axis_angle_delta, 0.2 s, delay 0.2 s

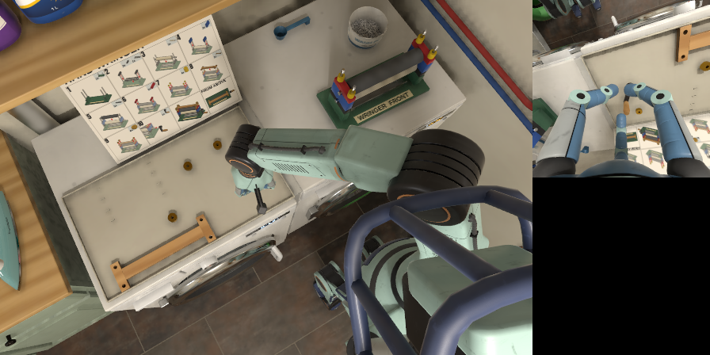R 377 237 159, 1 -1 -100, 72 69 0, 37, tips 0 -13 146, 12 7 146, -45 26 147. Base. Camera 125 349 1125, 25 -15 -96, -51 -86 0

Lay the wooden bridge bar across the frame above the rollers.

position: -1.0 9.9 -2.7; rotation: 0.12 -0.01 0.99 5.1; gripper: 3.6; thumb: 0.0 0.0 0.0; index: 0.0 0.0 0.0; middle: 0.0 0.0 0.0
base: 0.0 0.0 0.0
